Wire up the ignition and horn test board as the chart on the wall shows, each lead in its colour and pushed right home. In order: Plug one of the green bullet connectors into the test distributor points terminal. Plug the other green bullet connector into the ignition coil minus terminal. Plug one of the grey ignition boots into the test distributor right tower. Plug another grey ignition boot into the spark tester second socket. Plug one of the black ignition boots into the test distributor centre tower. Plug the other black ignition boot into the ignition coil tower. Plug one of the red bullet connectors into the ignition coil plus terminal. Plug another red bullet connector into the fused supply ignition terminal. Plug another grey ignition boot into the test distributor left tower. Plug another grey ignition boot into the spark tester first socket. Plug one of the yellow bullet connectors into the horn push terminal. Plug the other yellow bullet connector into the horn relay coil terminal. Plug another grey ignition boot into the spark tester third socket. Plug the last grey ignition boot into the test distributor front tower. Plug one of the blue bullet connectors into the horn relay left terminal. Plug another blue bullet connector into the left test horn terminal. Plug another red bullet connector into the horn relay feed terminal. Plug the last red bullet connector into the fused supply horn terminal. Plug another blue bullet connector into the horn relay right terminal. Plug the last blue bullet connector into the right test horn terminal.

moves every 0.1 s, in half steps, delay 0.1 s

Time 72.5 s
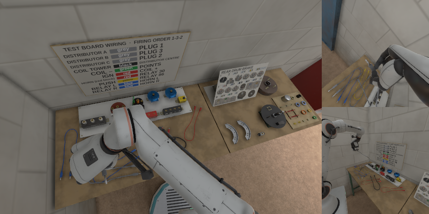C564 R462646260497600507414501448000t526551655i526578658m510565588r485562578l468560571e567586209

R480610547492500494500t502519490i503483490m500500501
R480612545493500496500t502521488i503481488
R481610543491502498500t502523487i503479487
R485612542493502498500
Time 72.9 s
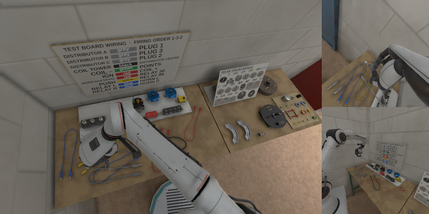C564 R457671270503600499415502448000t526551655i529579658m510564589r485562579l468559572e556596222

R483610542494500500500
R474594549496502499500
R470572554498502501500
R465542552
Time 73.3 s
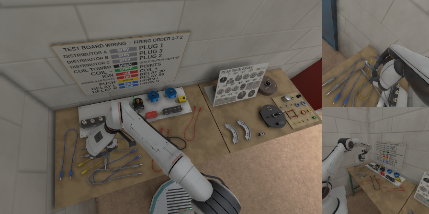C564 R452695279505600492414501449000t525551655i526579658m510564589r485562579l468559572e547612234

R466520547
R468510540
R469510536508504500500
R465512537518508497500
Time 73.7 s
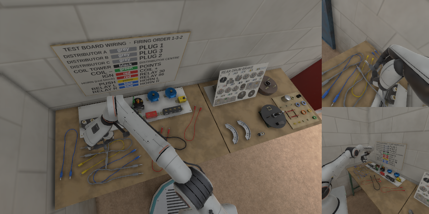C564 R445702290505600492414500449000t525551655i526579658m510564589r485562579l468559572e539632243

R459510539530514496500
R453504538544520494500
R448496538552524493500
R447496534557524496500
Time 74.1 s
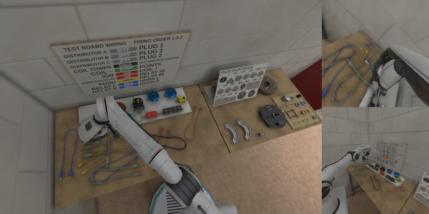C564 R436705299510599510410513459000t525551655i526579658m510564589r485562579l468559572e534639241

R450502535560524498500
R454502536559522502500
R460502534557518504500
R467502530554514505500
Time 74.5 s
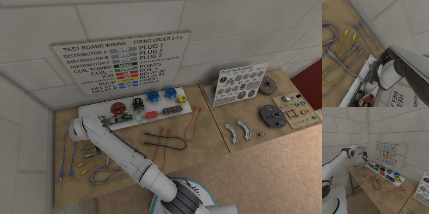C564 R426706309519588545405528485000t525551655i526579658m510564589r485562579l468559572e529632231

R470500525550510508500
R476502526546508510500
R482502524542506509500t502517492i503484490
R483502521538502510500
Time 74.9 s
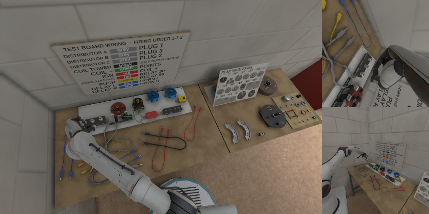C564 R420707318521569569403525505000t525558652i527572654m510564589r485562579l468559572e526630225

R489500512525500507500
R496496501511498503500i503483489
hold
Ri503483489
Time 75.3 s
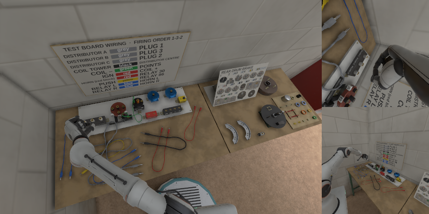C564 R418707321519557580402519510000t525558652i528573655m510564589r485562579l468559572e525631223

Rt502511494i503488493m500501497r500501497l500501498
R501492498500500500500t501509495i502490494r500501498
R503472497498500501500t501501497i501499497m500499502r500499502l500499501
R502458491493502504500t500489501i499512500m499497513r501496506l502495506
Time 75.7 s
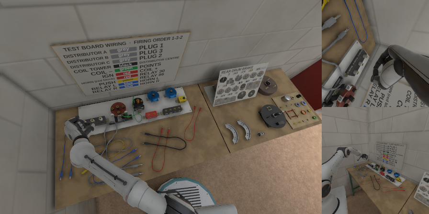C564 R418707321519557580402519510000t525558652i527573655m510565586r486562577l468560570e525630223

R499474473476508511500t499482503i498520502m499497517r501495510l502496513
R495500454459512518500t499485503i497517503r500497513
R492518444450514521500m500499505
R490522443445514520500t500499500i499501500m500500503l501500503
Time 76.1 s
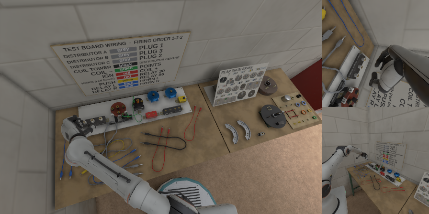C564 R417703316518570569402514512012t524542654i526591656m509562603r487557589l470555582e526627223

R490526443443514520500
R490530445442514523500t500501500
R491530446442514523500t500501500
R491528448442512523500
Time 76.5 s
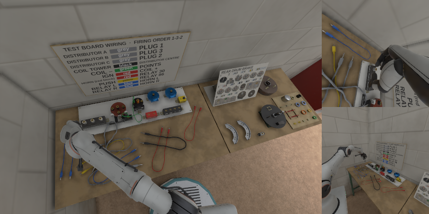C564 R414710302512593534402506518014t524541654i525592657m509561605r486557594l470555585e527629226

R492530450441512521500
R493530454445512520500t500501500
R494532466459508516500
R498530478474504510500
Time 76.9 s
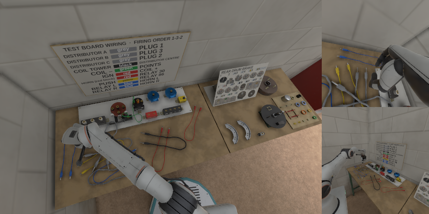C564 R411717289499600493403501526013t524542654i525592657m509561606r486557594l470555585e529634232

R501518489
R503504495497502503500
hold
hold
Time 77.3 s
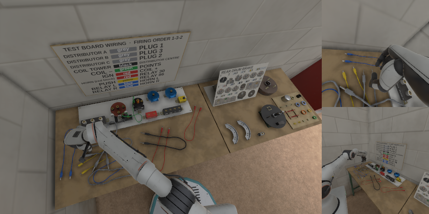C564 R410722286495598482404500528013t524542654i525592657m509561606r486557594l470555585e529637234

hold
R501498498
hold
hold
R503494497
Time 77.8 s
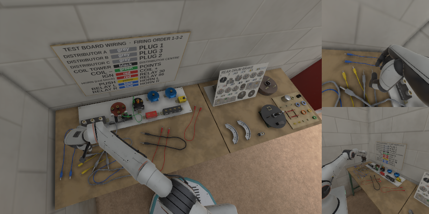C564 R410722286495598482404500528013t524542654i525592657m509561606r486557594l470555585e529637234

R505480496
R507468496
R518488489499500504500
R530520481498500507500
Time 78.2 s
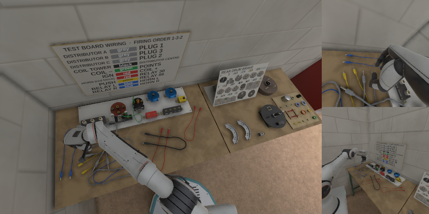C564 R411718286494598482404500528013t524542654i525592657m509561606r486557594l470555585e529634233

R538536474500502508500
R542536471500506508500
R547536468502508508500
R548540465504508505500
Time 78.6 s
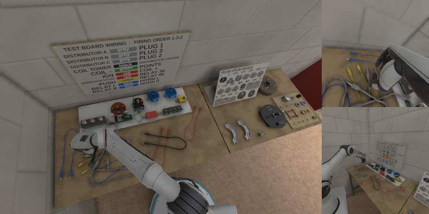C564 R417725281488598482405494530013t524543654i525592657m509561606r486557594l470555585e534623231

R550540463503508503500
R548540463503508503500
R533540476502506501500
R515538487
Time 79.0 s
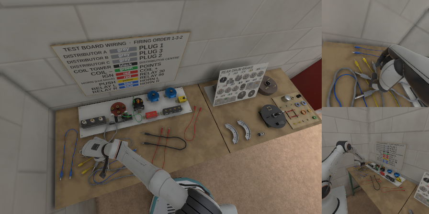C564 R428734274483597486407489536013t524543654i525592657m509561606r486557594l470555585e538614227

R505524495
hold
hold
R503498497
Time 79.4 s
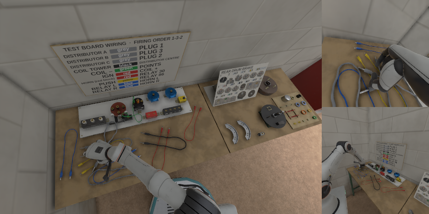C564 R429739273483598486408489537013t524543654i525592657m509561606r486557594l470555585e537616227

hold
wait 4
R500496500
hold
hold
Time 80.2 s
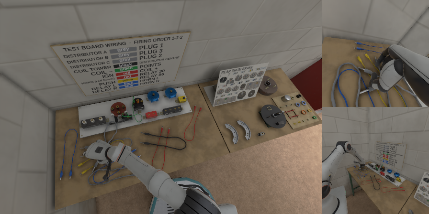C564 R429739273483598486408489537013t524543654i525592657m509561606r486557594l470555585e537616227

hold
R501500496499502498500
R498502492499502496500
R497504490499500496500
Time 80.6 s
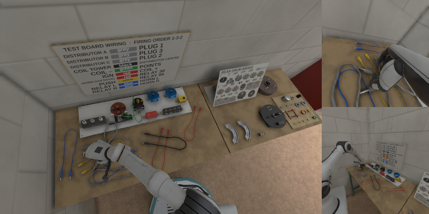C564 R429739272484598486408491538013t524543654i525592657m509561606r486557594l470555585e537616227

R497504490499502496500
R497504490498502494500
R498504492
R500506492499500496500
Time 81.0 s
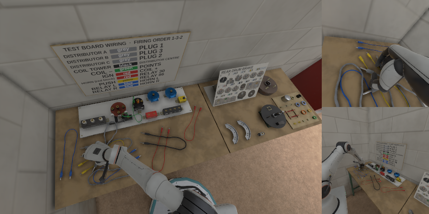C564 R428741271488598485408495539013t524543654i525592657m509561606r486557594l470555585e536617226

R500506494
R500508494
R501510496
R501510498499502498500
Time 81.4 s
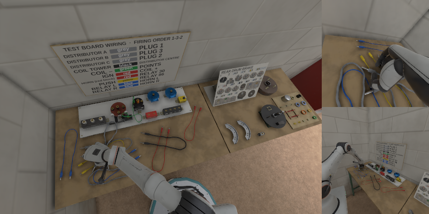C564 R428743270489598484408496539013t524543654i525592657m509561606r486557594l470555585e535618226

R502508499
R502508499
R502508499
hold
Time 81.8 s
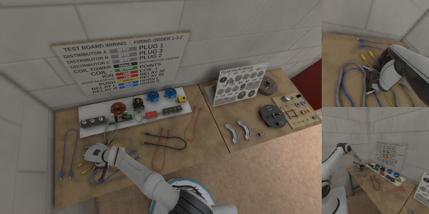C564 R428746270490598484408497539013t524543654i525592657m509561606r486557594l470555585e534620227

hold
R503498497t501499500i500501500
Rt500504500i500497500
hold
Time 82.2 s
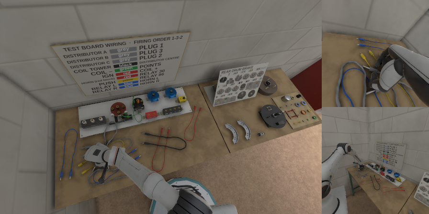C564 R428746269490598484408497539013t524542654i525593657m509561606r486557594l470555585e533620227

Rt500504500
Rt500502500i500497500
Rt500502500i500497500
Rt500502500i500497500
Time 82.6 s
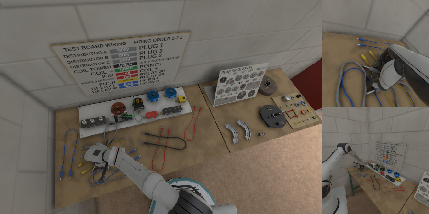C564 R428746269490598484408497539007t524547655i525589657m509561606r486557594l470555585e533620227

Rt500503500i500497500
Rt500503500i501496500
Rt500503500
Rt500503500i500496500
